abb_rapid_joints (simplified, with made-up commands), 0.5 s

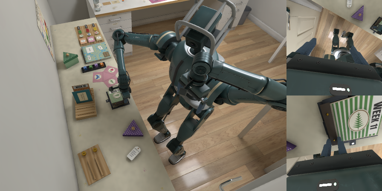R joints 83 57 -111 120 -109 68 79, 359 -229 38, 1 1 -100, -20 -98 -1, 21. L joints -6 135 51 111 -33 100 -129, 279 215 481, 0 0 -100, 0 -100 0, 110. Torso joints 415. Base. Camera 706 493 1114, -35 -50 -79, -83 55 2
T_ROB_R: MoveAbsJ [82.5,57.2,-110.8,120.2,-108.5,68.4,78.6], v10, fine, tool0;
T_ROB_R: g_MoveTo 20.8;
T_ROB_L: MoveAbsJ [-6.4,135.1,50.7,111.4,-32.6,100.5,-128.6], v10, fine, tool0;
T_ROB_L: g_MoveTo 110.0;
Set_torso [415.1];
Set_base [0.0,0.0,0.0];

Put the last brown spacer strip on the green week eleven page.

T_ROB_R: MoveAbsJ [81.9,57.0,-111.0,119.5,-108.7,67.9,78.2], v10, fine, tool0;
T_ROB_R: g_MoveTo 0.0;
